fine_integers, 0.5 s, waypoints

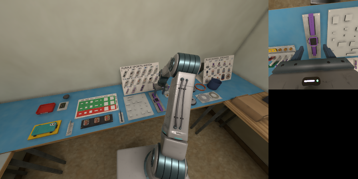R 583 -166 117, 0 1 -100, -12 99 1, 70. Base. Camera 5 140 771, 71 -9 -70, -13 -99 0
58256,-16554,11730,-1845,31353,94,6953,0,0,0

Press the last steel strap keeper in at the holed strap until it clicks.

done
